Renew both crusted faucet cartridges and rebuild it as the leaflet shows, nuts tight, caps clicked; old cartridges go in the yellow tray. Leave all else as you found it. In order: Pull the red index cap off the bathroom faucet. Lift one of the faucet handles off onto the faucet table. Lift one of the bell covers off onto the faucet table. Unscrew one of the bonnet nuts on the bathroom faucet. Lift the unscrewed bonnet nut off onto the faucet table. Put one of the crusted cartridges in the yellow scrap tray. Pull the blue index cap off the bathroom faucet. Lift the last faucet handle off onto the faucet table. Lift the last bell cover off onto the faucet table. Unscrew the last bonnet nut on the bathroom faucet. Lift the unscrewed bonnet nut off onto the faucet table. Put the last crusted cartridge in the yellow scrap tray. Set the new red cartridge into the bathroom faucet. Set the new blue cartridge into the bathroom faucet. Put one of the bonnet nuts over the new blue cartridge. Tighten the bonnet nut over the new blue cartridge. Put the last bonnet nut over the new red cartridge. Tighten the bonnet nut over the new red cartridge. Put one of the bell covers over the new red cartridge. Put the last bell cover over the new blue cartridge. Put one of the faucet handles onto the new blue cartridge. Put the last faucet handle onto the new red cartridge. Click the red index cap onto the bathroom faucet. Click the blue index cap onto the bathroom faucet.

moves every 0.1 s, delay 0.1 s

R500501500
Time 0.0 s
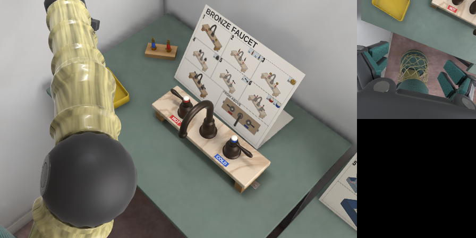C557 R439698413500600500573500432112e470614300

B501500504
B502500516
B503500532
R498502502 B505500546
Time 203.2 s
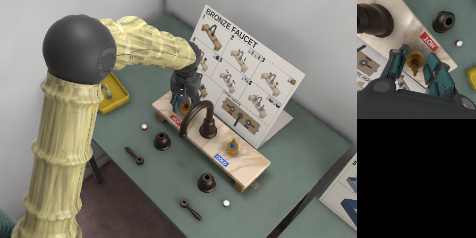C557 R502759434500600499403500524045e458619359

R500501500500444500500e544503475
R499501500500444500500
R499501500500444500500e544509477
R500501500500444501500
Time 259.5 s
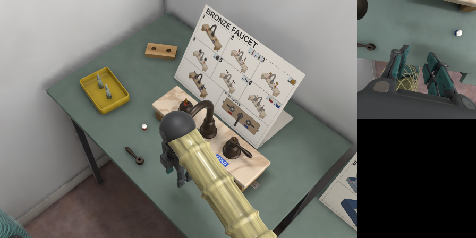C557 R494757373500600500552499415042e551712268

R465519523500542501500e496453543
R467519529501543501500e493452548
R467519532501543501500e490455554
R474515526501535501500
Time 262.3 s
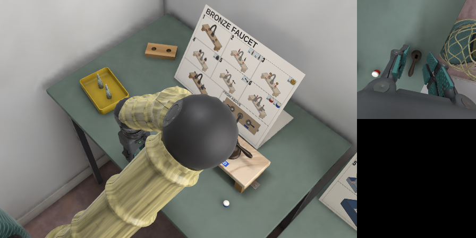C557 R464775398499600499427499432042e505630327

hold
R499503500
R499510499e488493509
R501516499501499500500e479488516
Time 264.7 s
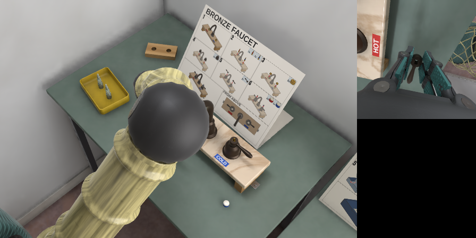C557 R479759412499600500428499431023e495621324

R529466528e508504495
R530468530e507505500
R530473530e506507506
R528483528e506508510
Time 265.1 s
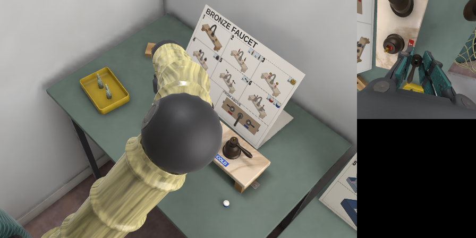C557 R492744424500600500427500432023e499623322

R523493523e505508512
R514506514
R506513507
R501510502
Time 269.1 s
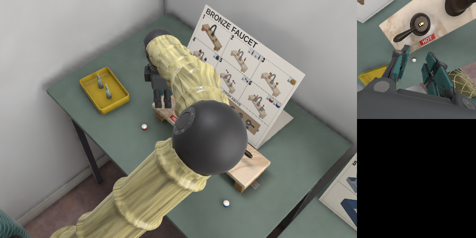C557 R483746432500600501504501400038e510633327

R466542498499458500500e510522525
R471545498499465500500e507521526
R478547498500474500500e504520527
R486541499500483500500e503516522
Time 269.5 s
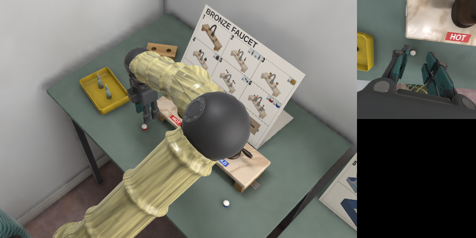C557 R469767431500600500561499421038e514645341

R493530499500491500500e502512515
R497518499500496501500e502507507
Re501502501
R499501500
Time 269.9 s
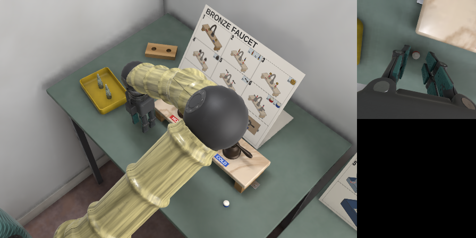C557 R467776431500600499568500427038e514648346

hold
hold
R500506500
R500512501501501499500
R499515501e499504506
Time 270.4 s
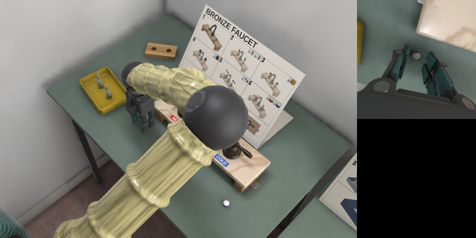C557 R467777431500600500568500427038e513648348

R499513500500500500500e502505504
R500508500
hold
hold
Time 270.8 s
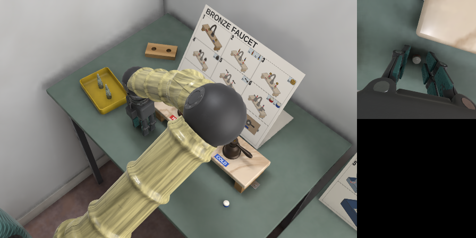C557 R467781431500600500568500426038e514650349

R500500500500500500462
R500501499
hold
R499501500
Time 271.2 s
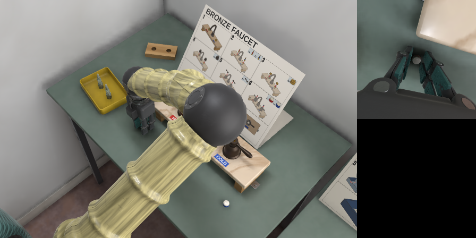C557 R467781431500600500568500426015e514650349

hold
R500496500
R501488500
R503477500e503492484
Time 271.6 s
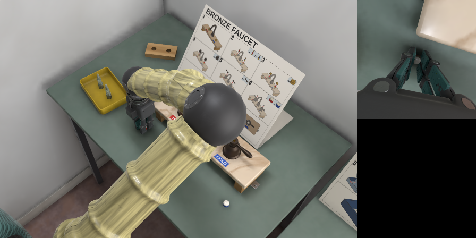C557 R467780431500600500568500426014e514649348

R507466501e505490477
R513458501e506489472
R518454501e507490470
R525455502e509493470
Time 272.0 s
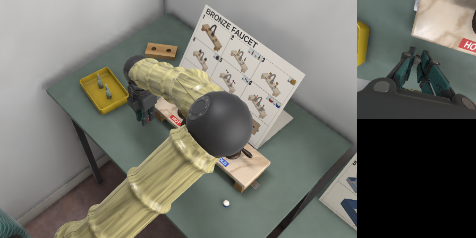C557 R470767432500600500568500426014e516646340

R531459502e510497472
R535463503e509499474
R537466503e508500478
R539475503e509503483
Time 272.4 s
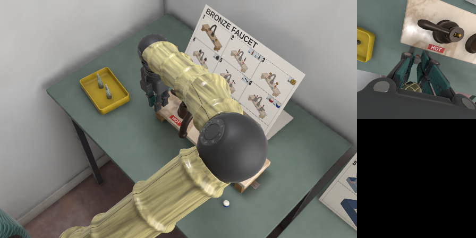C557 R483748432499600500568501426014e520645327

R542487504e510507488
R536500504e509509493
R524507502
R512507501
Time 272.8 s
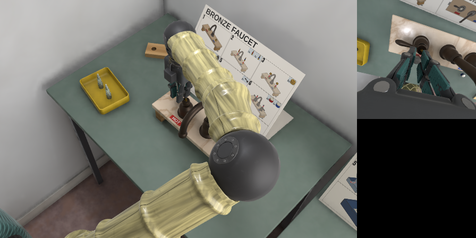C557 R500741434499600500568501426014e525648321

hold
hold
hold
R499502501
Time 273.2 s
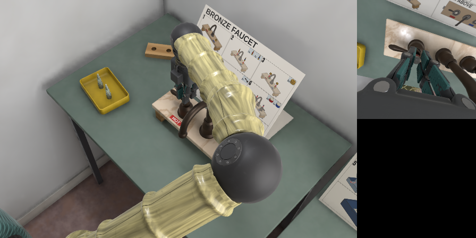C557 R503742434500600500568500426014e525649321

R499503501500499500500
R499504501
R499505501
R499506500
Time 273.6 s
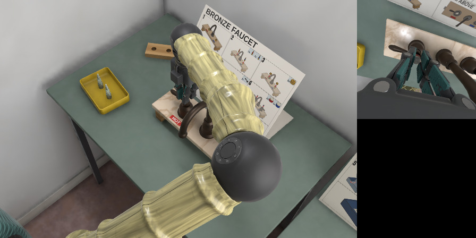C557 R503743434500600500568500427014e525649322

R500506500
R500506500
R499506500
R499506500
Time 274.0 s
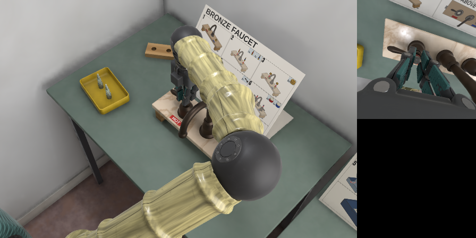C557 R503746434500600500568500427014e525649323

R499508500
R500507500
R499504500
R499502500
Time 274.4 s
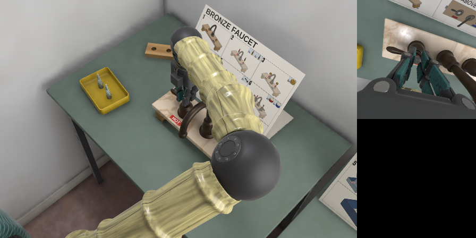C557 R503746434500600500568500427014e525649323

hold
hold
R499501500
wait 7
R499501500500500500522
hold
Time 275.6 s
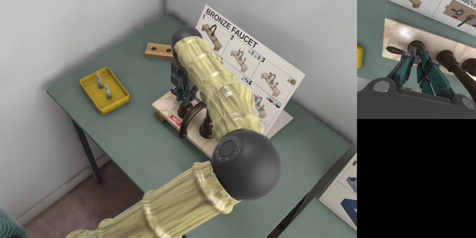C557 R503746434500600500568500427014e525649323

hold
R500500500
R500499500
R499493500
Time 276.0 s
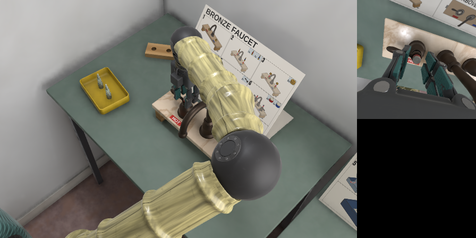C557 R503746434500600500568500427036e525649323

R497486498
R490486491500500499500
R483492483e498493486
R475501474e501495482
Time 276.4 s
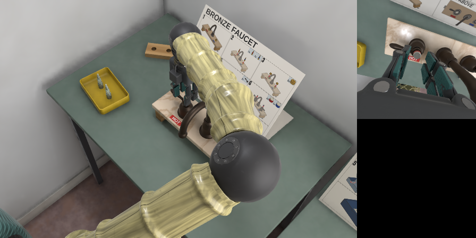C557 R501741433500600500568500427036e524647320

R468511467e501495481
R465515465e500494482
R465516464e499495483
R467516461e500496481
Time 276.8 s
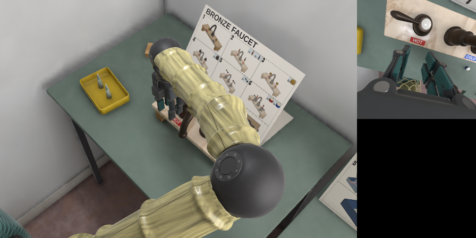C557 R488744420501600500568500427036e524645313

R472516458e503499478
R482516455e507503472
R491516452e511509464
R503516451e515517456
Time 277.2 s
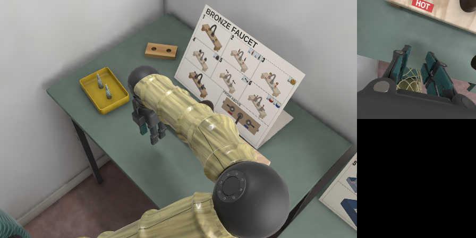C557 R476751402501600500568500427036e525644303

R513516453e518523452
R516513466e515522460
R515509480e514524472
R514507487e519535477
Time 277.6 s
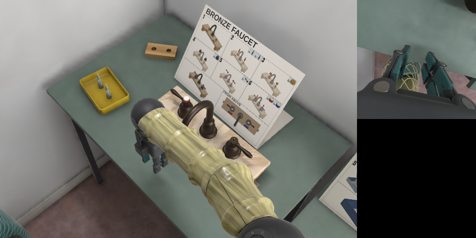C557 R480757382500600501568501427036e532653284

R514506488e527553477
R515507487e530568478
R518508488e527574478
R522509490e521576480
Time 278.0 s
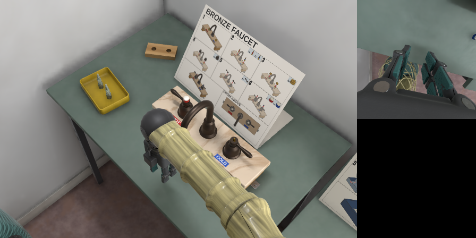C557 R487760376500600500568500427036e546685271

R524509491e515574482
R525509491e510573483
R527509491e505571485
R530510491e501567485
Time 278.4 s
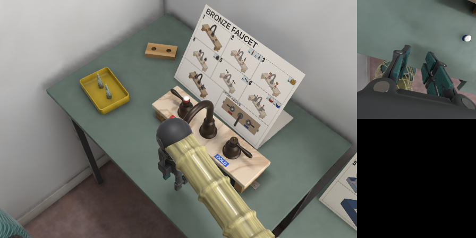C557 R497763372500600501569501427036e551719263

R532511491e496558487
R536513490499501499500e493547483
R541514488e490537480
R545514486e489533477
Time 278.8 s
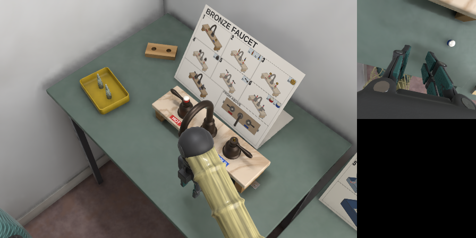C557 R509767368500600501568501427036e549739258

R546514486e488534481
R540515488e489528485
R528515492e493510488
R516512495e497497491
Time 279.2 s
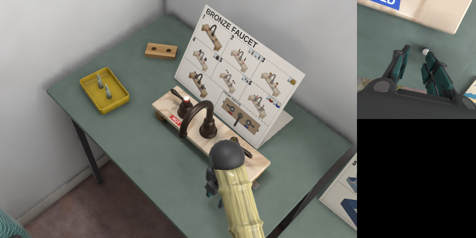C557 R528773362499600501568501427036e543754249

R506506498
hold
R500500501
hold
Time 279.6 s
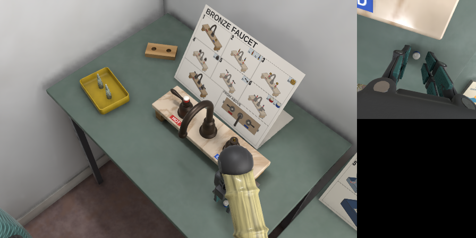C557 R532776361500600500568500427036e542754247

hold
hold
R500501500
hold
hold
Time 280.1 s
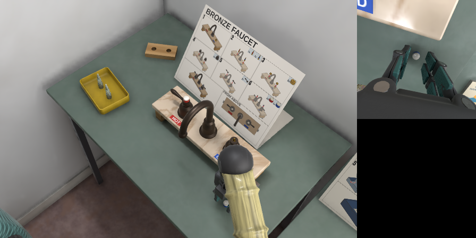C557 R532776361500600500568500427036e542754247

R499507500e501492498
R499513501500500501500e501489495
R499514501
R499510500
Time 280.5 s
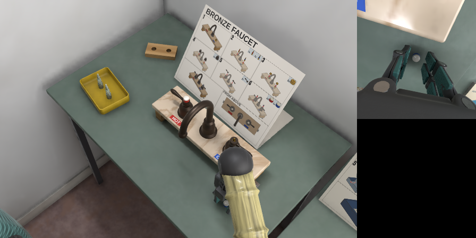C557 R532780361499600500568500427036e542751245

R499506500
hold
hold
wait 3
R499500500
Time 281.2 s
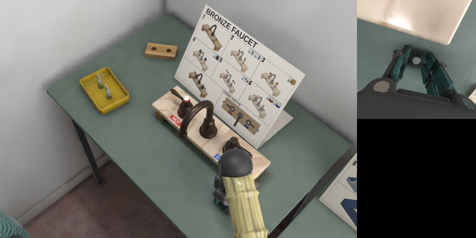C557 R532781361499600500568500427036e542752245

hold
hold
hold
R499501500500500500464
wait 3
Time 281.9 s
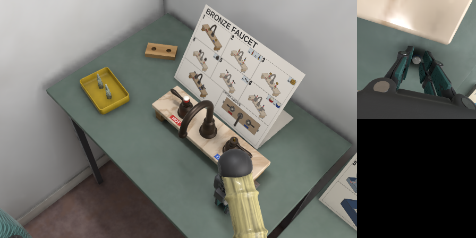C557 R532781361499600500568500427015e542752245

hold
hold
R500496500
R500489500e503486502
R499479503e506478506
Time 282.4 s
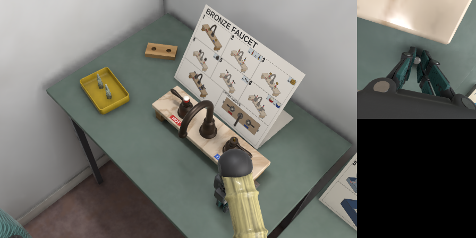C557 R532781361499600500568500427014e542752245

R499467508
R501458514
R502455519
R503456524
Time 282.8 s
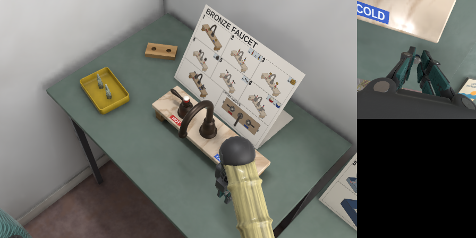C557 R532765365499600500568500427016e547738252

R503458530
R504462534
R504465536
R505473539
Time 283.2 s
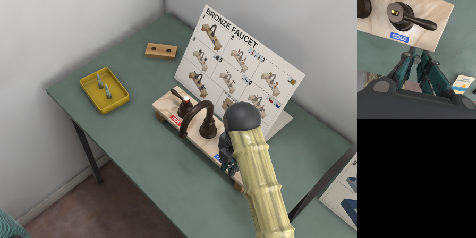C557 R534749377499600499568500427014e550723262

R505485542e501454533
R505497537e499463529
R503504526
R502507513501500500500
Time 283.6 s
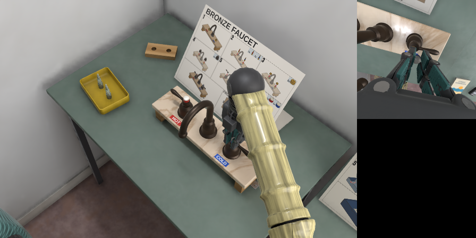C557 R537741394499600499568500427014e551703277

R501505504
hold
hold
hold
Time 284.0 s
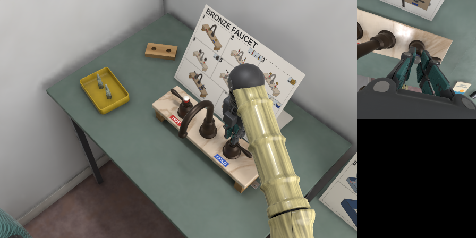C557 R537742397499600500568500427014e551701279

R499502500
R500503499
R500504499
R499504500
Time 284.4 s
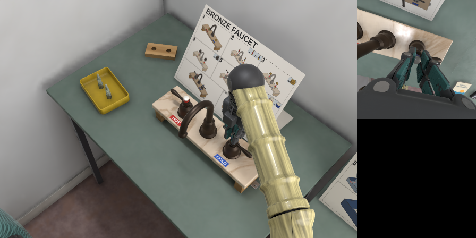C557 R537743397499600500568500427014e551702279

R499505500
R499506500
R499506500
R499506500
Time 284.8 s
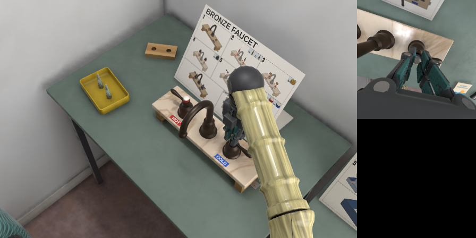C557 R537745397499600499568500427014e551702279

R499506500
R499507500
hold
R500501501500500500500
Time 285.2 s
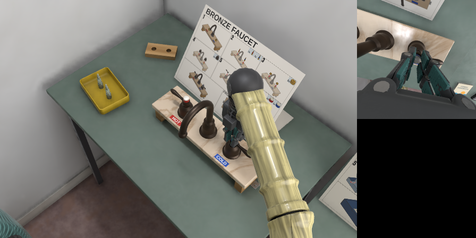C557 R537746397499600500568500427014e551703279

R499501500
hold
hold
hold
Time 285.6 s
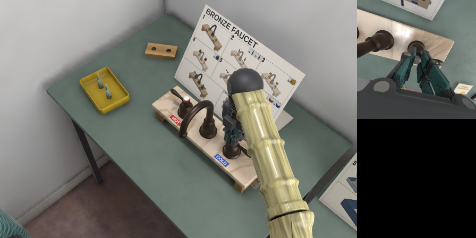C557 R537746397499600500568500427014e551703278

hold
R499501500500500500540
R499501500500499500540
R499501500500499500540
R499500500500500500540
R499500500500500500527
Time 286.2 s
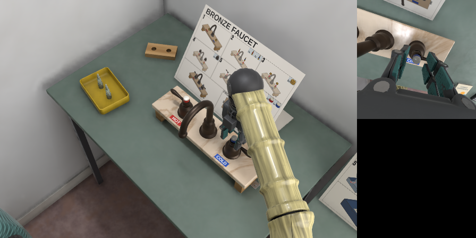C557 R537746397499600500569500427053e551703278

hold
hold
R498495499
R496487496
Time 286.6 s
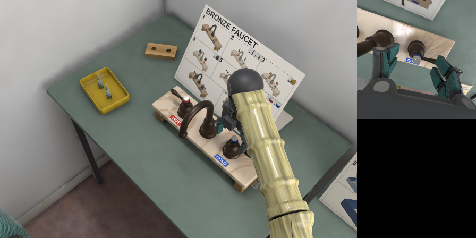C557 R537746397499600500569500427080e551703278

R489481486
R480481472
R473481463
R470481459
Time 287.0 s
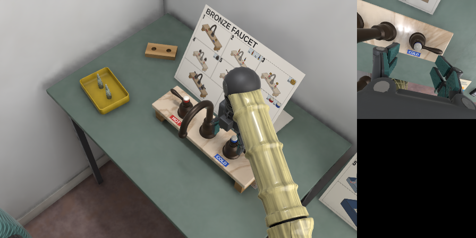C557 R531738388499600500569501427080e551708271

R470480459499501500500
R470481460
R475485467
R481489475
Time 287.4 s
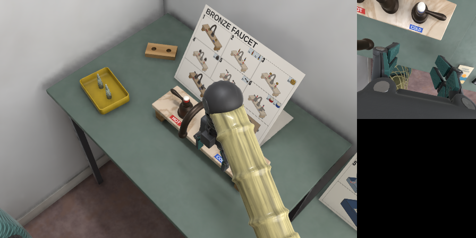C557 R520730373500600501568501427080e551715265

R489494486
R495498495
hold
hold
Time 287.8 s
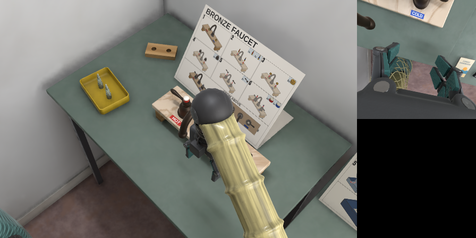C557 R515726366500600500568500427080e550718262

hold
hold
hold
hold
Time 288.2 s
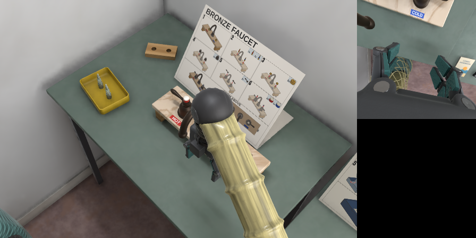C557 R515726366499600500568500427080e550718263

hold
hold
hold
hold
